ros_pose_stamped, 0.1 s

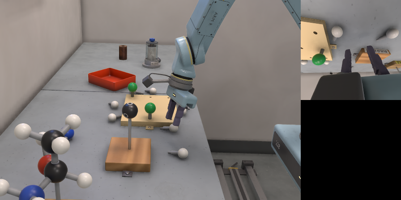R 496 -74 69, 23 10 -97, -39 92 0, 36. Base. Camera 554 819 475, 0 -93 -37, -100 -1 3
pose: {position: {x: 0.4965, y: -0.0736, z: 0.0693}, orientation: {x: -0.198, y: 0.972, z: 0.026, w: 0.122}}
gripper: {position: 0.0360}
base: {forward: 0.0000, left: 0.0000, turn_left: 0.000}

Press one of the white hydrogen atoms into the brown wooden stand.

pose: {position: {x: 0.4931, y: -0.0801, z: 0.0683}, orientation: {x: -0.115, y: 0.988, z: 0.031, w: 0.101}}
base: {forward: 0.0000, left: -0.0001, turn_left: 0.000}
